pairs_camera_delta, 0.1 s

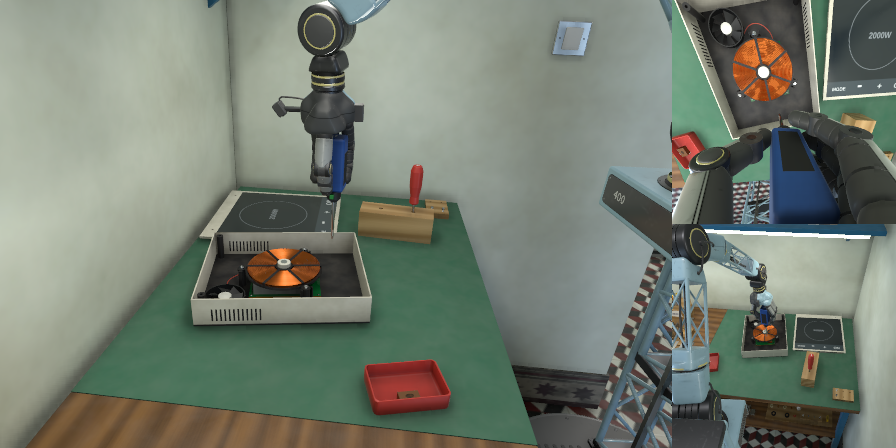R -14 -90 921, 0 86 52, 16 -51 85, 36, tips 0 -27 175, 30 14 173, 0 32 178, -30 31 178. Base. Camera 557, 4 -90 -43

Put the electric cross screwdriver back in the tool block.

position x=+26 y=-35 z=+43 rotation rx=-0.3 ry=-0.3 rz=-0.5 grip=-15 thumb thumb_x=+0 thumb_y=+26 thumb_z=-11 index index_x=+0 index_y=-1 index_z=+0 middle middle_x=+0 middle_y=-20 middle_z=-5 ring ring_x=+0 ring_y=-19 ring_z=-5 | base forward=+0 left=+0 turn_left=+0.0
